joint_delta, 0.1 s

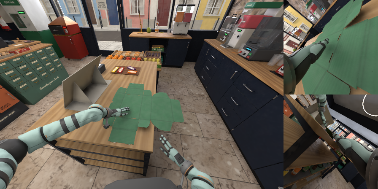R joints -27 30 -24 123 23 -8 -6, 301 -158 812, 53 29 -79, 71 36 61, 25, tips 47 87 63, 22 121 81, 4 129 85. L joints 47 50 -57 99 67 -45 21, 506 117 857, 9 -10 -99, -67 73 -13, 25, tips 47 -87 62, 22 -120 81, 4 -129 86. Torso joints 282. Base. Camera 122 -7 1417, 74 -5 -67, -6 -100 0

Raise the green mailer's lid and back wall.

R624576394294454802463500t500500500 L502492493485509511478500t500500500i500500501m500500500 B500500500
